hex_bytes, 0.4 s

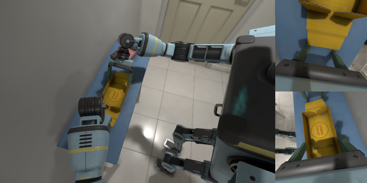R -64 579 420, -17 80 -57, -96 -1 27, 101. L -134 622 184, -3 100 -1, 95 2 -32, 71. Base. Camera 635, 6 85 52, 100 -7 0

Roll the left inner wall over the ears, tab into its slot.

80080080080080080016282F81975C9427D55F85A8800800800
